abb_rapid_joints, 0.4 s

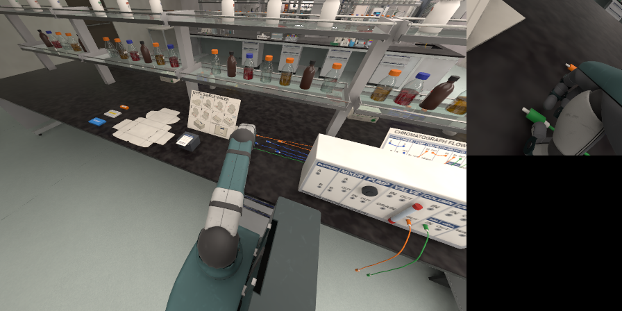R joints 79 69 60 13 15, 230 -730 816, 15 0 -99, 0 -100 0, 12, tips 17 28 106, 18 66 108, 6 44 74. Torso joints 642. Base. Head -66 46. Camera -27 99 1595, 29 -64 -72, -91 -41 0
MoveAbsJ [78.6,68.6,60.3,13.3,14.5], vmax, fine, tool0;
g_MoveTo 11.5;
Set_thumb [17.5,28.1,106.1];
Set_index [17.8,65.6,107.7];
Set_middle [6.5,43.6,74.1];
Set_torso [641.8];
Set_base [0.0,0.0,0.0];
Set_head [-65.8,45.7];

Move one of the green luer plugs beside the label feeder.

MoveAbsJ [78.5,70.6,58.9,12.6,15.0], vmax, fine, tool0;
g_MoveTo 4.0;
Set_thumb [17.5,33.1,106.1];
Set_index [17.8,60.6,107.7];
Set_middle [6.5,43.5,73.4];
Set_head [-65.7,45.7];
